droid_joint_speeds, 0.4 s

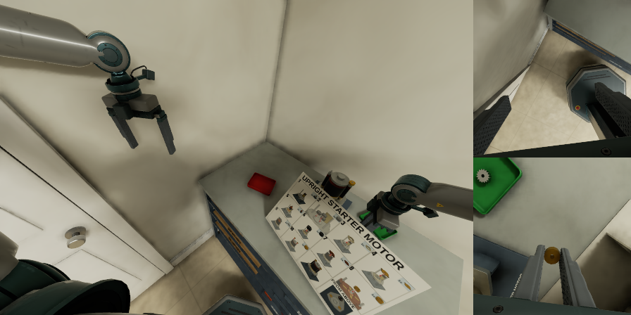R joints 90 65 -116 111 -100 66 -22, 505 -413 978, -1 0 -100, -93 36 1, 23. L joints -23 127 27 120 120 -73 42, 469 371 1290, 0 0 -100, 0 -100 0, 128. Torso joints 880. Base. Camera 136 17 1611, 72 16 -68, 21 -98 0

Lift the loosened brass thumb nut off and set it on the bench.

[-0.27, -0.14, -0.08, -0.23, -0.15, -0.30, 0.03, 1.00, 0.01, 0.00, 0.00, 0.01, 0.00, 0.00, 0.00, 0.00, -0.001, 0.000, 0.000, 0.000]
